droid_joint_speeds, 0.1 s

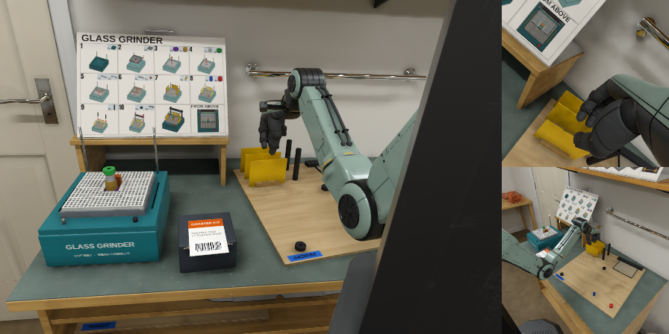R joints -42 22 99 1 -78 -1, 542 450 143, 8 7 -99, 73 68 10, 18, tips 20 37 148, 31 74 150, 8 75 149, -13 49 80. Torso joints 666. Base. Camera -291 122 509, 81 38 -44, 44 -90 5

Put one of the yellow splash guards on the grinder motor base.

[0.00, 0.00, 0.00, 0.00, 0.00, 0.00, 0.84, 0.000, 0.000, 0.000, 0.000, 0.000, 0.000, 0.000, 0.000, 0.000, 0.000, 0.000, 0.000, -0.031, 0.000, 0.000, 0.00]
